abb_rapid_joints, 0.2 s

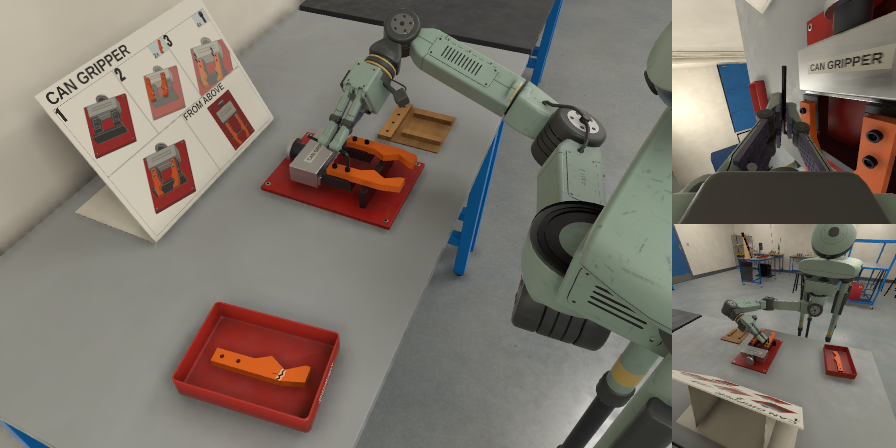R joints 75 86 -73 83 143 -93 17, 698 -122 108, -1 87 -50, 1 -50 -87, 4. Torso joints 590. Base. Camera 185 507 712, 45 -55 -71, -79 -62 -2
MoveAbsJ [74.9,86.0,-73.0,82.8,143.5,-93.3,16.8], vmax, fine, tool0;
g_MoveTo 4.1;
Set_torso [589.9];
Set_base [0.0,0.0,0.0];

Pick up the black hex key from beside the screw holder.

MoveAbsJ [74.9,85.7,-73.2,82.9,143.2,-93.2,16.7], vmax, fine, tool0;
g_MoveTo 0.0;
